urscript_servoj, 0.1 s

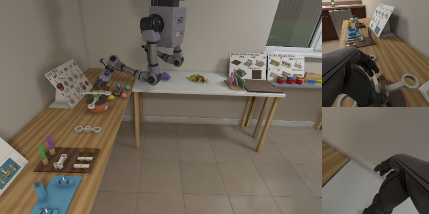R joints -13 10 125 -27 -92 67, 358 -406 207, 11 -4 -99, 39 -92 8, 96, tips 15 -12 123, 26 105 124, 5 106 125, -16 106 122, -40 102 103. L joints -11 -2 114 -47 -90 118, 371 399 191, 50 20 -84, 39 -92 1, 46, tips 15 -16 125, 23 -77 126, 5 -78 125, -11 -40 66, -27 -37 59. Torso joints 622. Base. Camera -533 1385 733, 33 -81 -48, -92 -40 4
servoj([-0.2247, 0.1801, 2.1861, -0.4795, -1.6078, 1.1612]) # right
rq_move(0) # right
set_thumb([0.015, -0.012, 0.123]) # right
set_index([0.026, 0.105, 0.124]) # right
set_middle([0.005, 0.106, 0.125]) # right
set_ring([-0.016, 0.106, 0.122]) # right
set_little([-0.040, 0.102, 0.103]) # right
servoj([-0.1836, -0.0324, 1.9960, -0.8284, -1.5623, 2.0515]) # left
rq_move(132) # left
set_thumb([0.015, -0.016, 0.125]) # left
set_index([0.023, -0.077, 0.126]) # left
set_middle([0.005, -0.078, 0.125]) # left
set_ring([-0.011, -0.040, 0.066]) # left
set_little([-0.027, -0.037, 0.059]) # left
set_torso([0.622])
set_base([0.000, 0.000, 0.0000])

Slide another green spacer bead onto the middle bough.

servoj([-0.2234, 0.1790, 2.1853, -0.4803, -1.6077, 1.1604]) # right
servoj([-0.1090, 0.0056, 2.0499, -0.7730, -1.6113, 1.9185]) # left
rq_move(118) # left
set_thumb([0.015, -0.013, 0.124]) # left
set_index([0.023, -0.080, 0.126]) # left
set_middle([0.005, -0.080, 0.125]) # left
set_base([0.000, 0.000, -0.0001])
